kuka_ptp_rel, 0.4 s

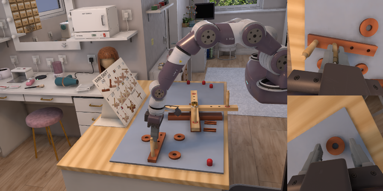R joints 24 74 14 41 2 30 -5, 639 -440 51, 35 -14 -93, -35 -94 1, 66. L joints 18 47 27 70 4 29 -22, 534 332 82, 13 0 -99, 0 -100 0, 14. Torso joints 782. Base. Camera 269 1273 703, 28 -88 -40, -96 -26 -8

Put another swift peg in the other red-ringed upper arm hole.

R: PTP_REL {A1 0.00, A2 0.06, A3 -0.04, A4 -0.05, A5 0.00, A6 0.04, A7 0.00}
L: PTP_REL {A1 -1.28, A2 -5.16, A3 -0.78, A4 2.88, A5 -0.71, A6 3.01, A7 1.99}
L: GRIP(0.0)
